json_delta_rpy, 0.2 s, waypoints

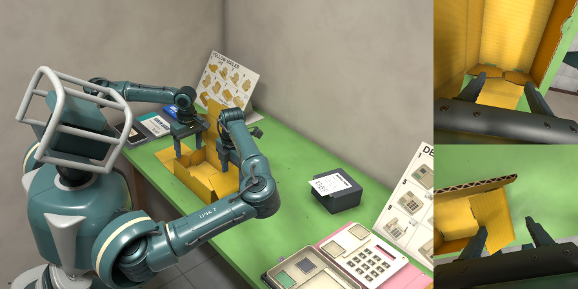R 480 -72 945, 5 0 -100, -4 -100 0, 74. L 488 173 902, 0 -1 -100, -100 5 0, 74. Base. Camera -250 -874 1816, 52 63 -57, 77 -64 0

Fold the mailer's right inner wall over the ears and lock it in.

{"right": {"position": {"x": 3.1, "y": 23.7, "z": -18.0}, "rotation": {"roll": 2.8, "pitch": 3.2, "yaw": 0.0}, "grip": 0.68}, "left": {"position": {"x": -0.7, "y": 1.4, "z": -15.0}, "rotation": {"roll": 0.2, "pitch": 0.1, "yaw": 0.0}, "grip": 0.68}, "base": {"forward": 0.2, "left": 0.0, "turn_left": 0.0}}
